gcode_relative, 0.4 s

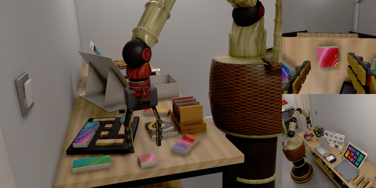R 502 500 912, 0 -1 -100, 97 25 0, 74. Base. Camera 451 1271 1307, 6 -95 -29, -100 -4 -8

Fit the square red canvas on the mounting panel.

G91 G1 X-2.6 Y0.2 Z-31.0 A0.0 B0.1 C0.6 S74.3
